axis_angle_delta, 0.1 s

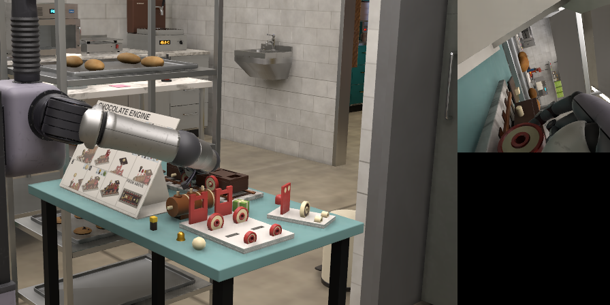R 600 76 52, 43 46 -78, -6 88 48, 28, tips 13 12 104, 13 67 105, 5 38 53, -8 36 47. Base. Camera -693 -1583 615, 64 73 -22, 75 -66 2

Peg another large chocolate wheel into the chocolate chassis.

position: 0.6 0.1 0.0; rotation: 0.05 -0.80 -0.60 0.2; gripper: 1.3; thumb: 0.1 1.2 -0.2; index: 0.1 -1.2 -0.1; middle: 0.0 0.0 0.0; ring: 0.0 -0.1 0.1
base: 0.0 0.0 0.0
